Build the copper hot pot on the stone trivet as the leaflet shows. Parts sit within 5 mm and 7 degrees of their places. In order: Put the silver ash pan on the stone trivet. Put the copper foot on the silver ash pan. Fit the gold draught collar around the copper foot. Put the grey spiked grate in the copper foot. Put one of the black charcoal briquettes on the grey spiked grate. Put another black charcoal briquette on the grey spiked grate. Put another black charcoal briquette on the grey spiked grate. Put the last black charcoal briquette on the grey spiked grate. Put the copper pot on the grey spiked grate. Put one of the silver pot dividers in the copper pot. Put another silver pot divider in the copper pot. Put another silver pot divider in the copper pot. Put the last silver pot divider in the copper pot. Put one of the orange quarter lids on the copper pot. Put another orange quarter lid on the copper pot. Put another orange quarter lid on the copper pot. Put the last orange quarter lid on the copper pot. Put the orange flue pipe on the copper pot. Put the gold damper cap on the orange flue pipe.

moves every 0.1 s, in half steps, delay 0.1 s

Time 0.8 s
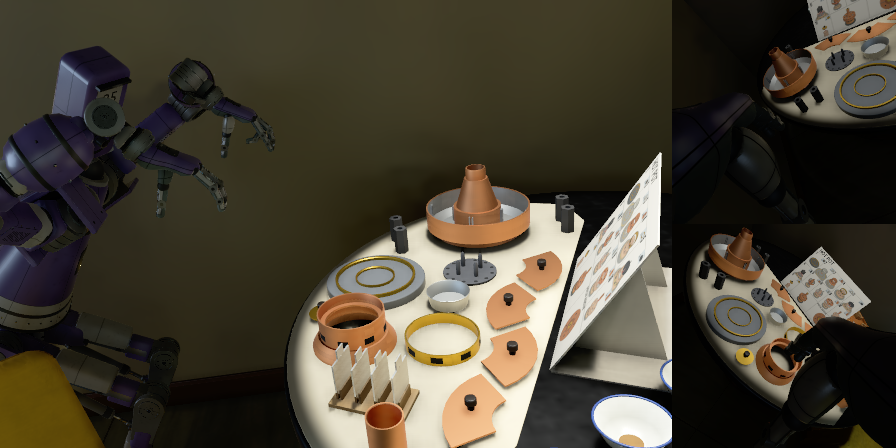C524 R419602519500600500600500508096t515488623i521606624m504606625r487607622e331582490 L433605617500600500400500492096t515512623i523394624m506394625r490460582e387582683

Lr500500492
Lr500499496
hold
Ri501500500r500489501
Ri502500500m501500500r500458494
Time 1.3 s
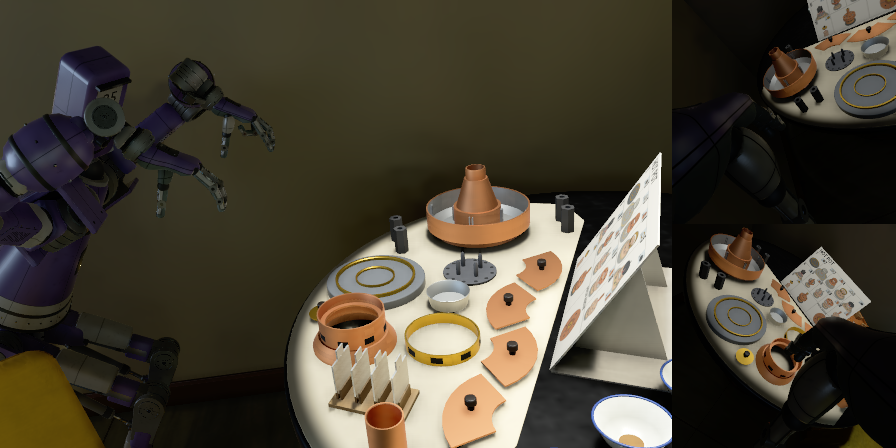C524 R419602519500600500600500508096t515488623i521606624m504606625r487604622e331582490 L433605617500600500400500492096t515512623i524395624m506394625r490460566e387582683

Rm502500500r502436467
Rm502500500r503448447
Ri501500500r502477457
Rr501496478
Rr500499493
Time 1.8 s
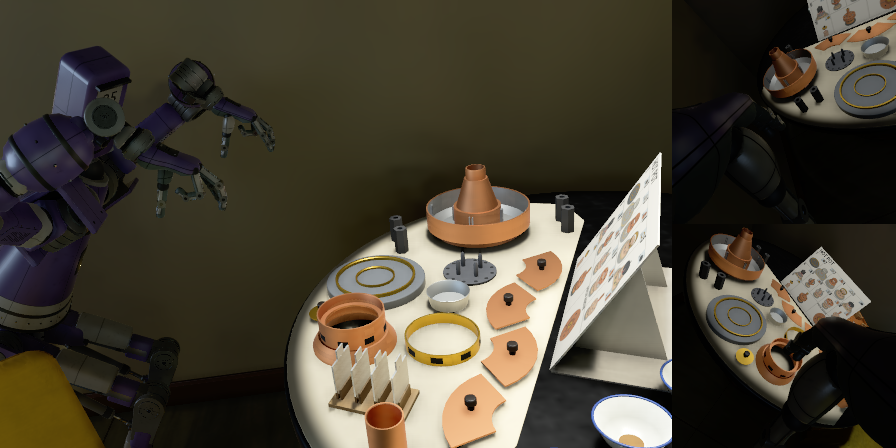C524 R419602519500600500600500508096t515488623i524605624m506606625r490540572e331582490 L433605617500600500400500492096t515512623i524395624m506394625r490460566e387582683

Rr500500495
Rr500501496
R498504497503500501500
R498512492504502500500
R498518488509502500500
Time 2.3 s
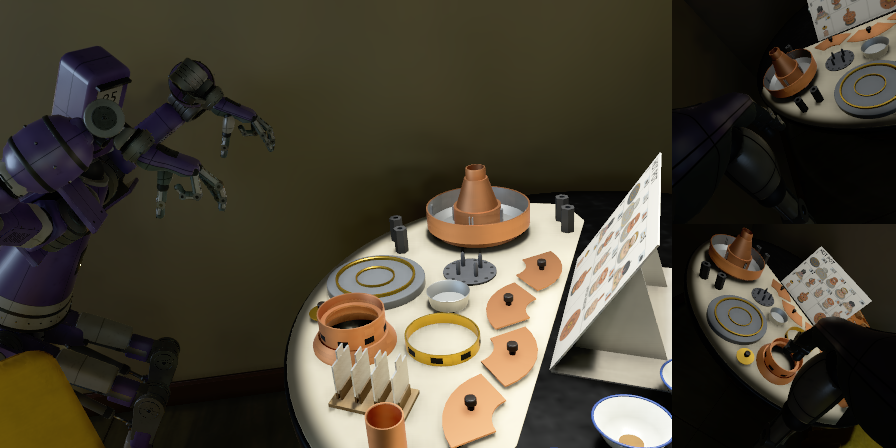C524 R419603518500600502600500508096t515488623i524605624m506606625r490540566e331584489 L433605617500600500400500492096t515512623i524395624m506394625r490460566e387582683

R498526488512502500500
R499534489514502501500
R501540497517500502500
R507544508519498501500e517566481
R512548521519494501500e530574483
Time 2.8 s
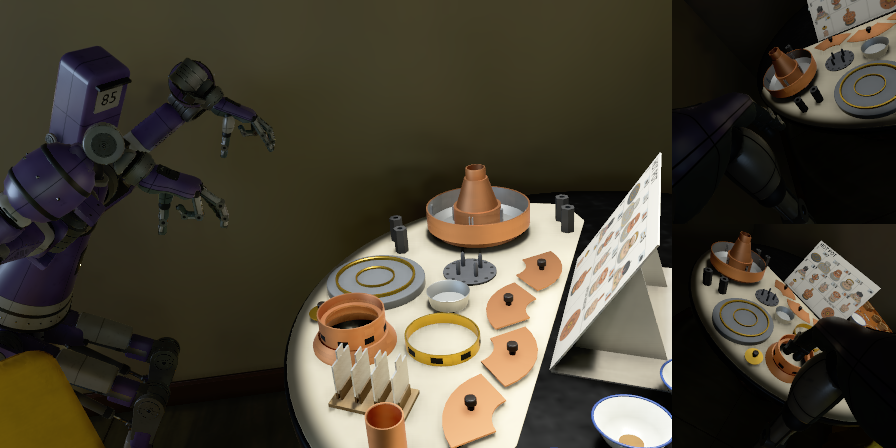C524 R419612518500599517600499507096t515488623i524605624m506606625r490540566e332599484 L433605617500600500400500492096t515512623i524395624m506394625r490460566e387582683

R516548537518490504500e542576488
R522544556515484503500e559570494
R526538575513480502500e569566505
R527526588510478501500e578552511 Le500500500
R525516601504474500500e585538521
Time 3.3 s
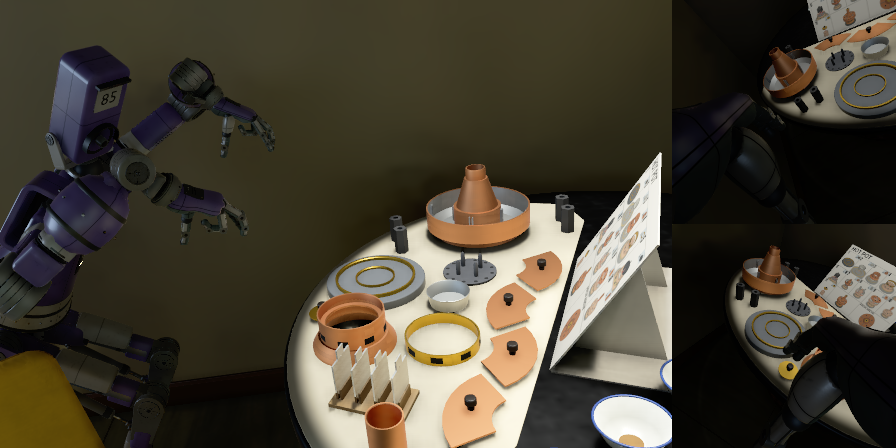C524 R425623535494595530597500523096t515488623i524605624m506606625r490540566e349617484 L433605617500600500400500492096t515512623i524395624m506394625r490460566e387582683

R520506613498470497500e589522528
R515498616494470494500e589508535
R506492613490472494500e588494542
R500488606486474492500e576482542
R494486595485476490500e566470543
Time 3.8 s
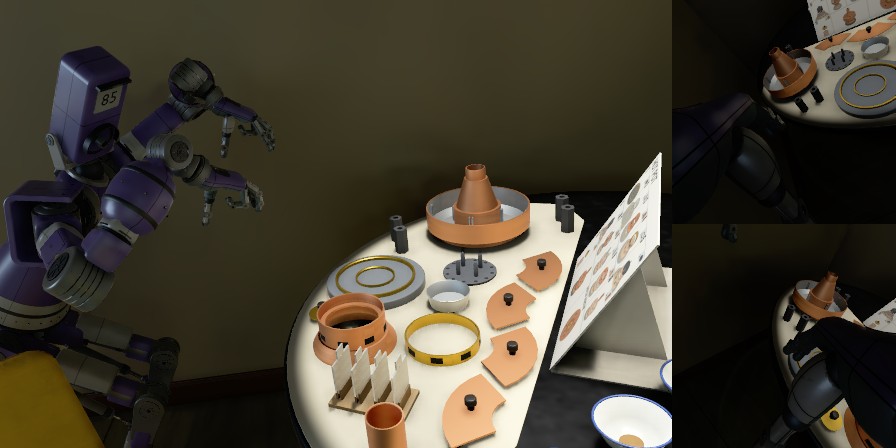C524 R428623563490597522589498546096t515488623i524605624m506606625r490540566e369619492 L433605617500600500400500491096t515512623i524395624m506394625r490460566e387582683

R491486586482478489500e560466545
R488488573482482489500e549464541
R488490560483486491500e537460537
R489492545486488492500e527464531
R493494532491492492500e516474521
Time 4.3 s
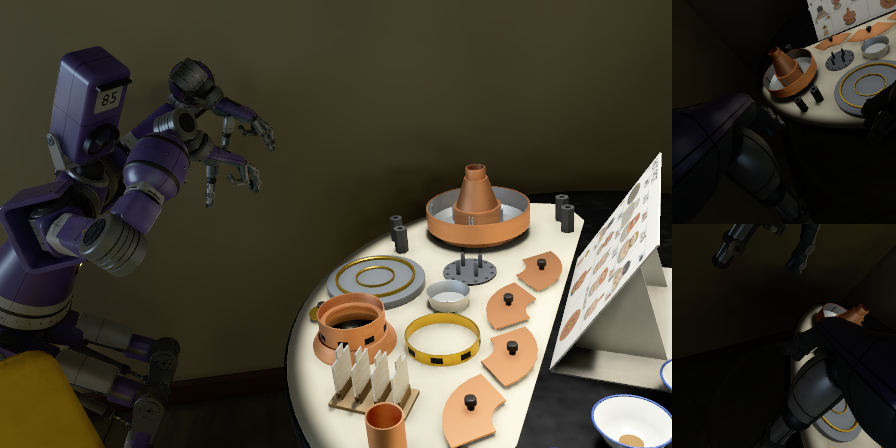C524 R425620584498600503578500562096t515488623i524605624m506606625r490540566e386608505 L433605617500600500400500492096t515512623i524395624m506394625r490460566e387582683

R495498519495496496500
R498498508497498499500
hold
R500500500
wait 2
B502501498
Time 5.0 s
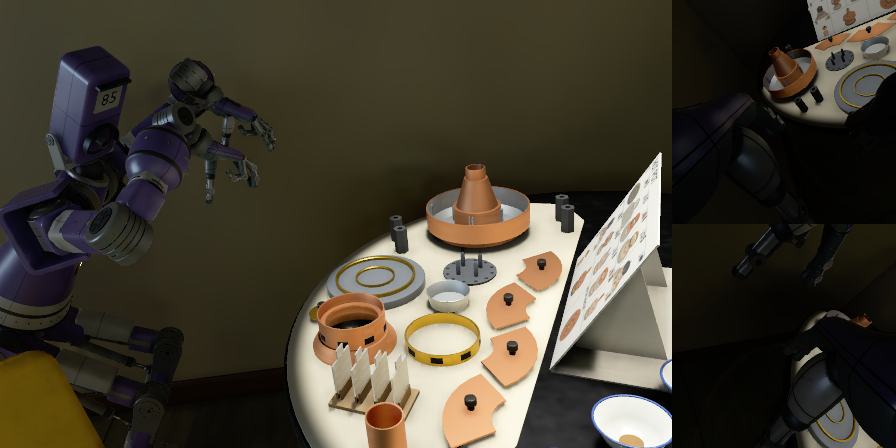C524 R425619586500600500577500564096t515488623i524605624m506606625r490540566e387606507 L433605617500600500400500492096t515512623i524395624m506394625r490460566e387582683

B507503493
B514507485
B522510477
B530513470
B536516463
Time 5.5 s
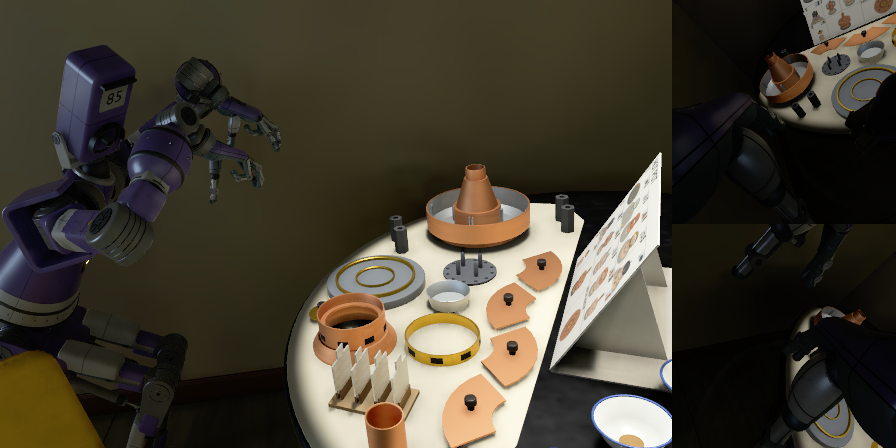C524 R430619583500600500580500560096t515488623i524605624m506606625r490540566e389606506 L440605614500600500400500497096t515512623i524395624m506394625r490460566e401582682

B542518457
B546520452
B551521448
B556523443
B560524438
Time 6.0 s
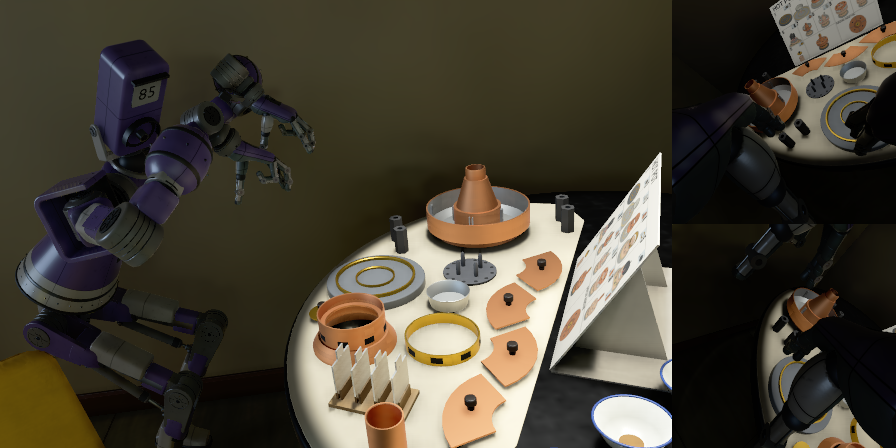C524 R446619574500600500589500546096t515488623i524605624m506606625r490540566e393606504 L461605602500600500401500513096t515512623i524395624m506394625r490460566e430582676

B561525437
B564526434
B565526434
B565526433
B563526435
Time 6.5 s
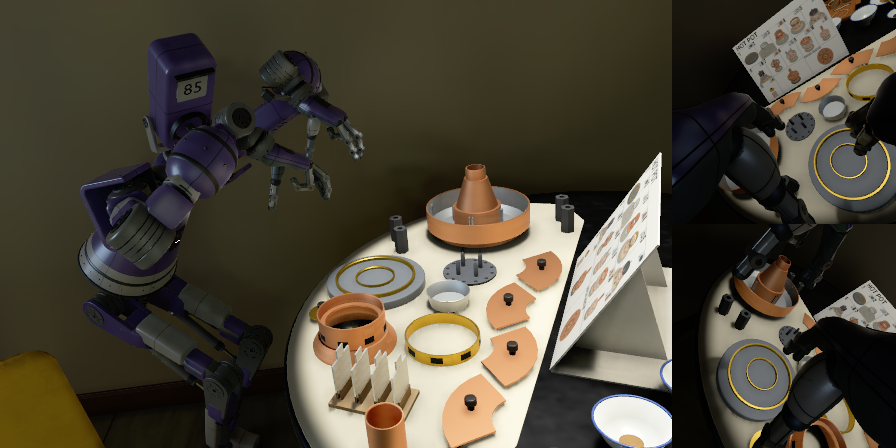C524 R471619552500600500598500521096t515488623i524605624m506606625r490540566e401606499 L493605575500600500408500539096t515512623i524395624m506394625r490460566e487582652

B562525436
B560524439
B557523442
B553522445
B548521450
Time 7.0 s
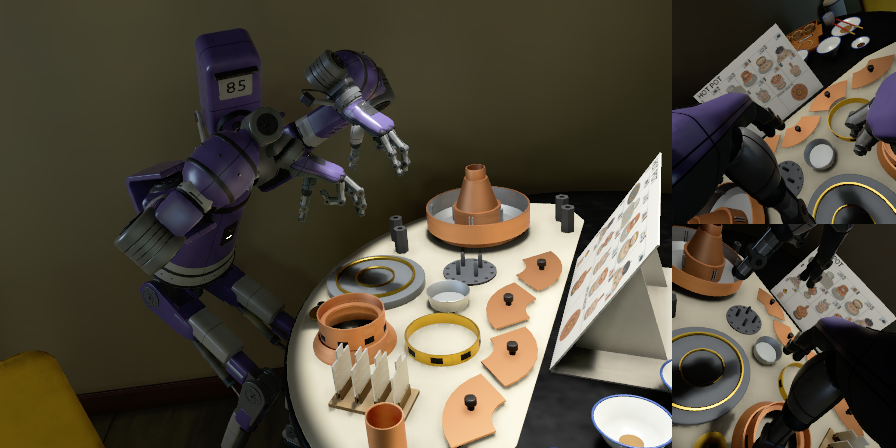C524 R486619528500600500600500497096t515488623i524605624m506606625r490540566e406606493 L513605545500600500420500559096t515512623i524395624m506394625r490460566e525582622

B542518457
B536516463
B531514468
B524511475
B516507483
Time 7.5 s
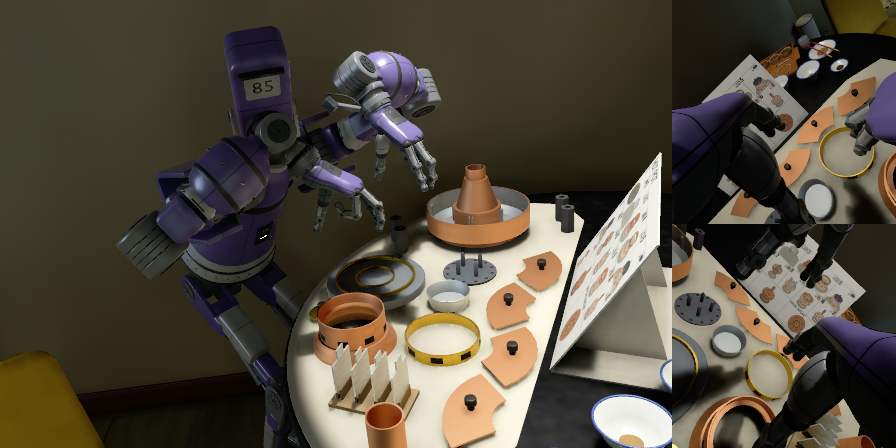C524 R493619512500600500599500483096t515488623i524605624m506606625r490540566e408606489 L522605526500600500429500570096t515512623i524395624m506394625r490460566e541582604

B509504490
hold
hold
hold
hold
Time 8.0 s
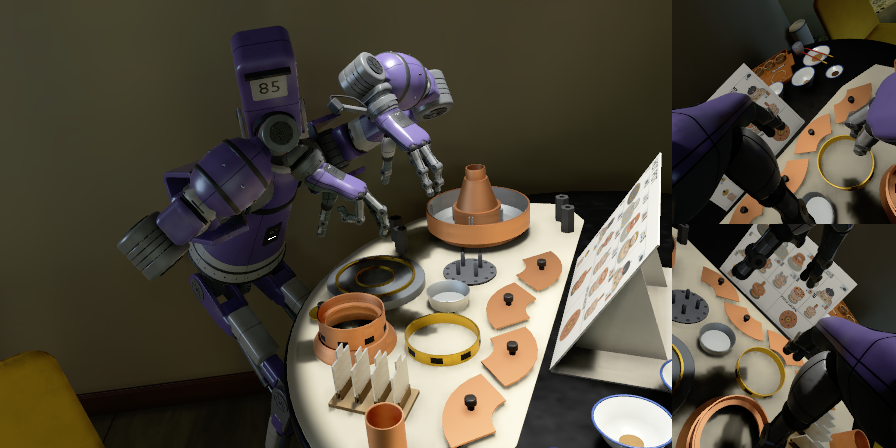C524 R494619509500600500598500480096t515488623i524605624m506606625r490540566e408606488 L523605521500600500431500572096t515512623i524395624m506394625r490460566e546582598

R502502499 L502502499
Re497496502 Le501496502
Re494492501 Le501492502
Re492490502 Le502490503
Re492490502 Le504490503
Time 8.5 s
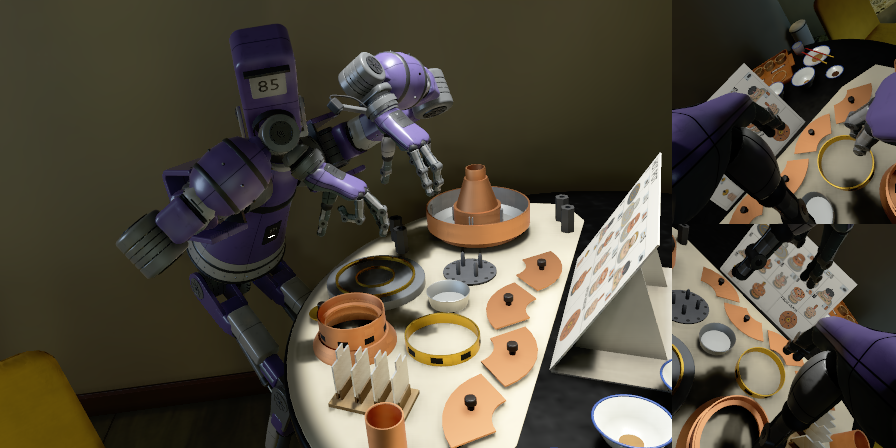C524 R494619509500600500598500480096t515488623i524605624m506606625r490540566e408605489 L523605521500600500431500572096t515512623i524395624m506394625r490460566e546581599

Re490488503 L500502500e504488503
R500502500e490486503 Le502486503
Re490486503 Le502486503
R500502500e489484504 L500502500e502484503
Re489480504 Le503482505
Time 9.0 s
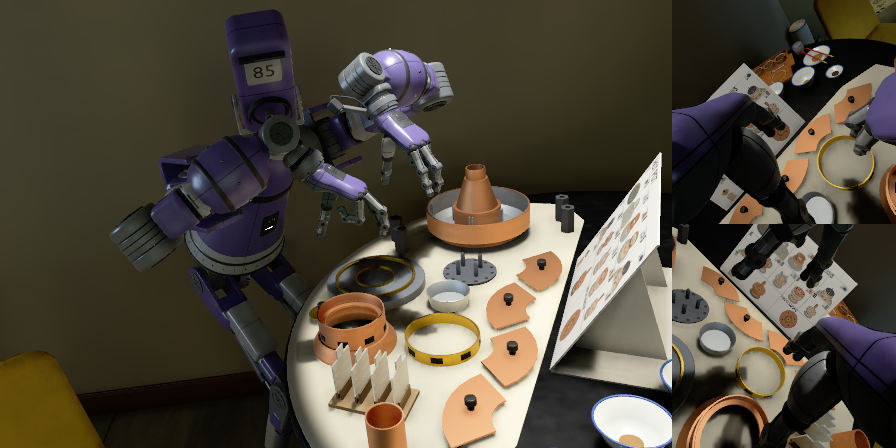C524 R494619509500600500598500480096t515488623i524605624m506606625r490540566e405600490 L523605521500600500431500572096t515512623i524395624m506394625r490460566e547577600

Re489482504 Le503482505
Re489480504 Le502482503
Re490482503 Le504484503
Re490480503 Le504482503
Re489476504 Le502478503
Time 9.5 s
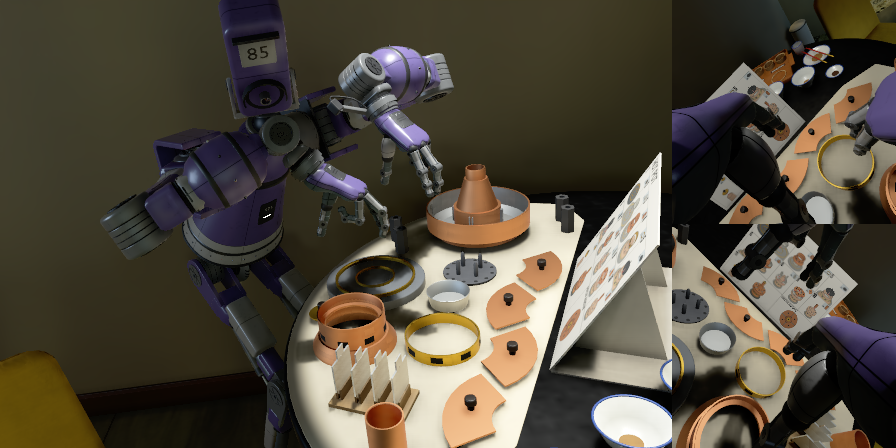C524 R494620509500600500598500480096t515488623i524605624m506606625r490540566e402595491 L523605521500600500431500572096t515512623i524395624m506394625r490460566e547572601

Re490476506 Le502478503
Re490476506 Le502478503
Re490474506 L500502500e502478503
R500502500e490472506 Le500476504
Re491474505 Le500476504
